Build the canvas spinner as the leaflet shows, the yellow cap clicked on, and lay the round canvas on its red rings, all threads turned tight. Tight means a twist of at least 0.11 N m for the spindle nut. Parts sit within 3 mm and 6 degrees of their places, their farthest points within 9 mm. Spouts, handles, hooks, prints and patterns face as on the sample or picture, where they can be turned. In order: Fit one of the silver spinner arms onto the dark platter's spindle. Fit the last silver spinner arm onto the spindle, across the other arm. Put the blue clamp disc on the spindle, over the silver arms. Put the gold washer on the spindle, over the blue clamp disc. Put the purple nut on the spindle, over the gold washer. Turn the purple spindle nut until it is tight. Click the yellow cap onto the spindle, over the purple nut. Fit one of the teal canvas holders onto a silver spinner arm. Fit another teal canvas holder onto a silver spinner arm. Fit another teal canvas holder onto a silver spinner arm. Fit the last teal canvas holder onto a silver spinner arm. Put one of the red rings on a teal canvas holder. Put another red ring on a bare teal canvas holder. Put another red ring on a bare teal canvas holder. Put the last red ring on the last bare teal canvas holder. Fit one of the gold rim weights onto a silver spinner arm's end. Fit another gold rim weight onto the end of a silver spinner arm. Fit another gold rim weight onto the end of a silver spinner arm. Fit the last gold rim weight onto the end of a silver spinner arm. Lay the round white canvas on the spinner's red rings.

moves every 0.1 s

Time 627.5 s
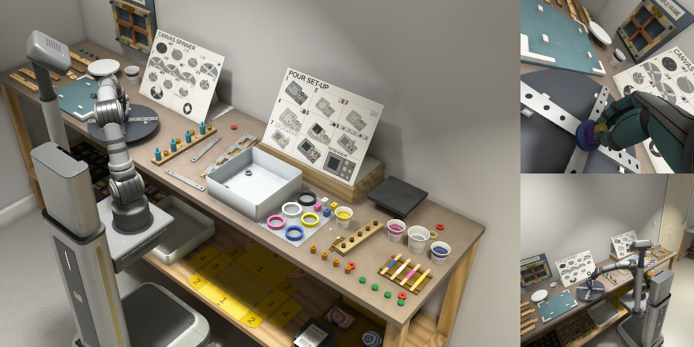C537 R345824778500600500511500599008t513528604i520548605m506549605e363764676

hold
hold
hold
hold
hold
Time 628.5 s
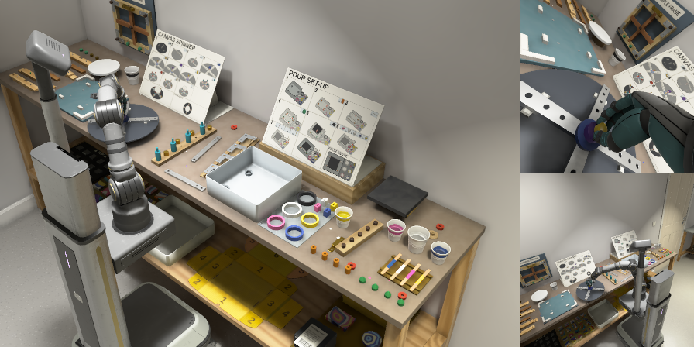C537 R345824778500600500511500599008t514528604i521548605m505548605e363764676

hold
hold
Rt500507499i498496499m500496499
Rt500502500i499498500m500499500
Rt500499500i500501500m500501500
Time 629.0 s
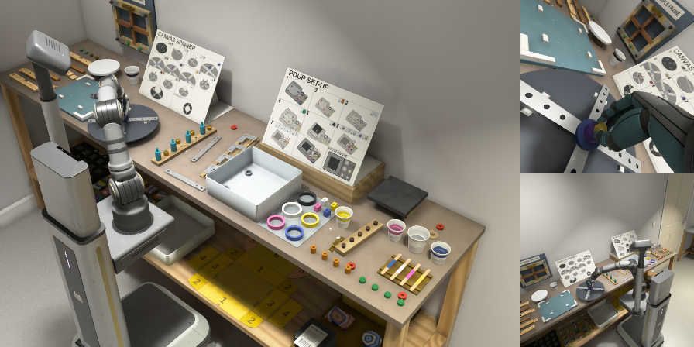C537 R346824778500600500511500599009t514528604i520549606m505549605e363764676

hold
Rt500498499i500502499m500502499
Rt500498500i500502500m500502500
Rt500498500i500502500m500503500
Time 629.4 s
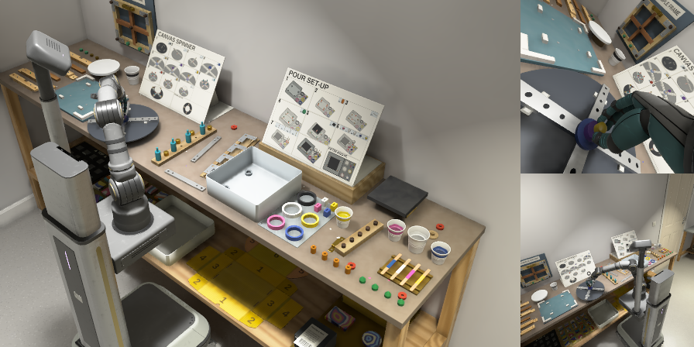C537 R346825778500600500511500599013t514525604i520552605m505551605e363764676

Rm500502500
R501498499t499500500i500502500m500503500
R501494499t499500500i500502500
R501490500t499499500
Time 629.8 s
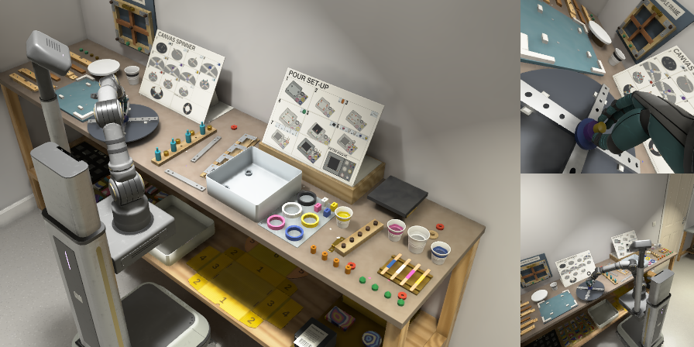C537 R346824778500600500511500599017t514525604i521554605m505554605e363763676

R501489500
R501491500
R501494500
hold
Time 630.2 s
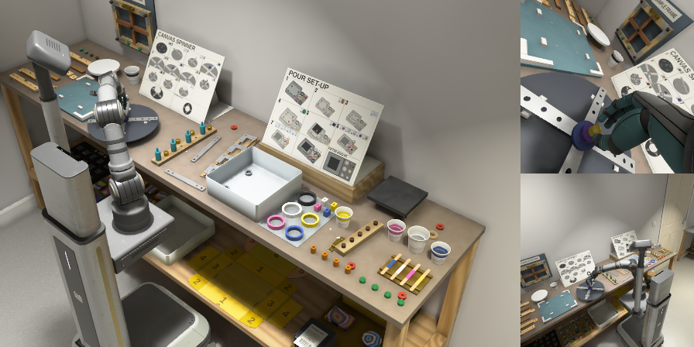C537 R346821778500600500511500599018t513524604i521554605m505555605e364763676

hold
Rt499502500i499497500m500498500
Rt500504500i499495500m500495500
Ri500495500
Rt500503501i500495500m500495500
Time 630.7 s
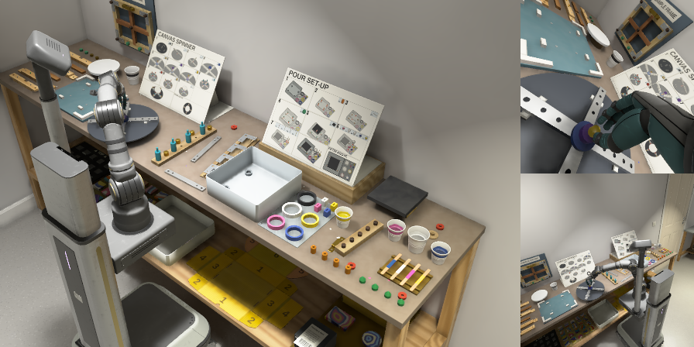C537 R346821778500600500511500599013t513526604i520551605m505552605e364763676

Rt500503501i500497500
Rt500504500
Rt500506498i499497499m500497499
Rt500502500i500500499m500499500
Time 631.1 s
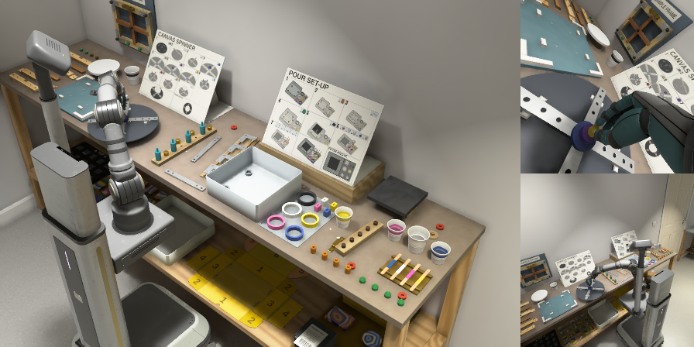C537 R346821778500600500511500599004t513531604i520547605m505547605e364763676

Ri500501500
R501501499m500501501
R501504499m500501500
R501507499
